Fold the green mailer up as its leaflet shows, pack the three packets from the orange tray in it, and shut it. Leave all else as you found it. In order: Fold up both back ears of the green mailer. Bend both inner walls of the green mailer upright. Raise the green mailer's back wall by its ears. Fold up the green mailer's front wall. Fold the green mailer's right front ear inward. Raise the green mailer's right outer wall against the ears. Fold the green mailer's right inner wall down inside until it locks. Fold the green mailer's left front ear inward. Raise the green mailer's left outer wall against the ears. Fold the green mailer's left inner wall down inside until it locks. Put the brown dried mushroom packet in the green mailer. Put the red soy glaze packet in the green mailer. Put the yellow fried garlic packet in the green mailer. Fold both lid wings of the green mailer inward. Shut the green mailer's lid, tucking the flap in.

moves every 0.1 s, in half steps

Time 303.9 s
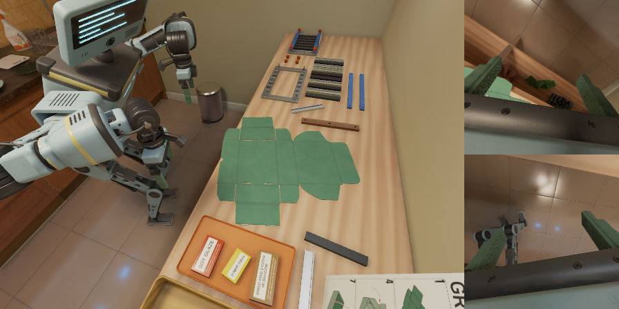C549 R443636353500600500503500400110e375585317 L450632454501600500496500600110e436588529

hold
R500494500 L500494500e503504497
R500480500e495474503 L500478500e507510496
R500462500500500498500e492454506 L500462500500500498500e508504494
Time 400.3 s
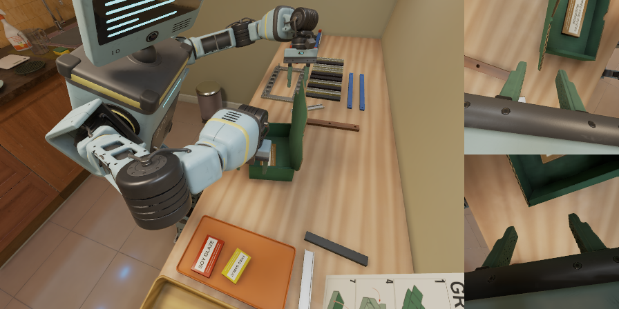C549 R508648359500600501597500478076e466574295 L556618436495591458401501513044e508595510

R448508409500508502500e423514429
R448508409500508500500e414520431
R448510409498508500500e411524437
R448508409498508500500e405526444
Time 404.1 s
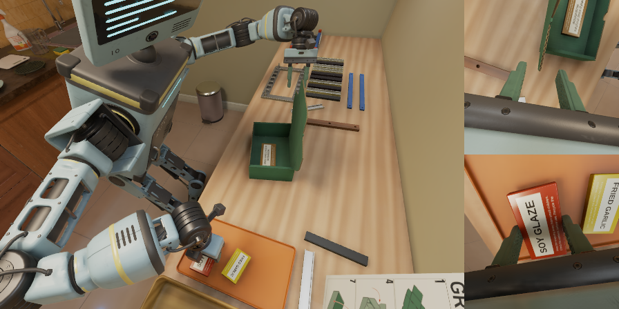C549 R475664300500600500593500463058e404599268 L556618435495591458401500513044e508595510

R500486500
hold
hold
hold
hold
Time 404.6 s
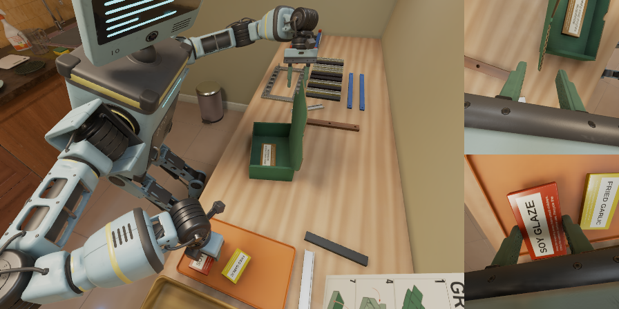C549 R475662300500600500593500463058e404599268 L556618435495591458401500513044e508595510

R507460514500498500500
R519426533
R537436561500496500500
R549468584502494500500
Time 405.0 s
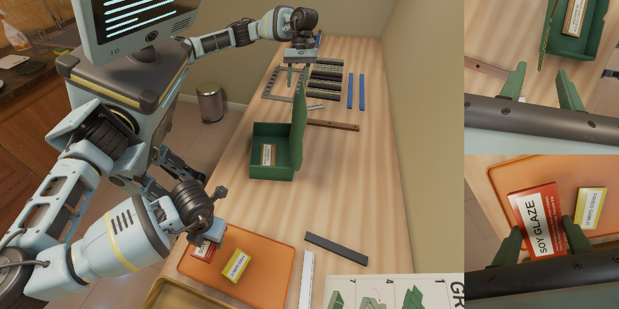C549 R478651307500600500594500465058e411595268 L556618435495591458401501513044e508595510

R555486596502492500500e611450517
R554492598500492500500e615450526
R554492598500492500500e615454537
R556492598502492500500e611466544
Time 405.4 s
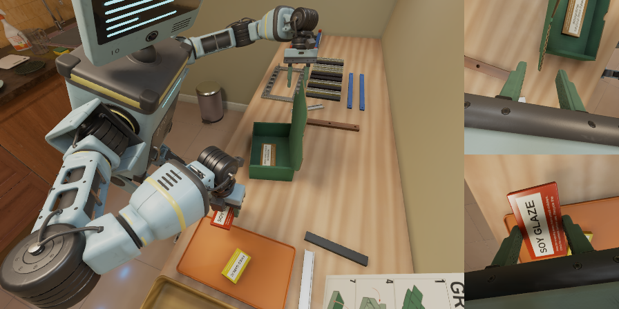C549 R489649325499600499595500470058e436584273 L556618435495591458401501513044e508595510

R557490596502492500500e606470553
R557492596500494498500e601474560
R554492598500494498500e595478567
R554492598500492500500e589480573
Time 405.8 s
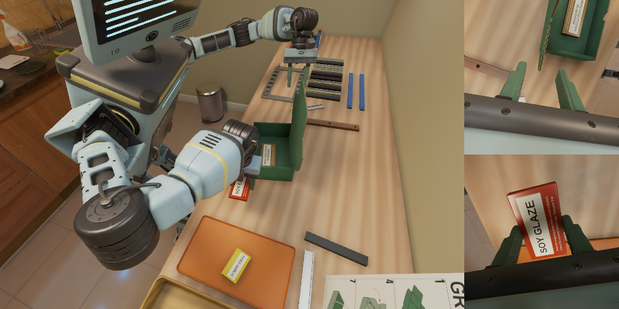C549 R502648349499600500597501475058e458579286 L556618435495591458401501513044e508595510

R555490596500492500500e582484578
R555492596500492498500e575494580
R557490596502492499500e568494585
R555494596502492500500e564498592
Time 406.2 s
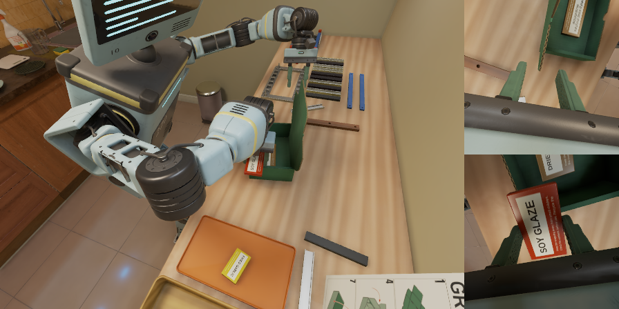C549 R514646370499600500598501481058e475576304 L556618435495591458401501513044e508595510

R557492596500494500500e556500592
R553498593500494498500e551508595
R545522577500494498500e539518577
R530554555
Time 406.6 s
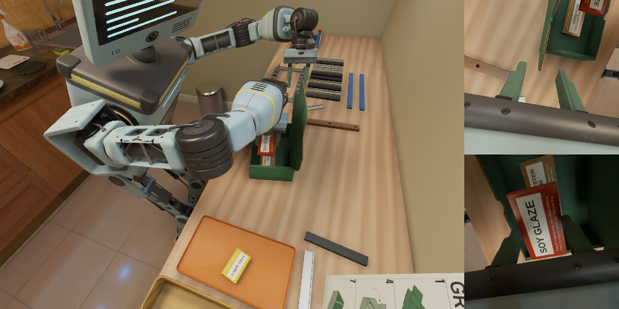C549 R524646388499600500599501486058e486578323 L556619436495591458401500513044e508595510

R518574527500498498500
R507584506
R501566496
R499540498500500500513
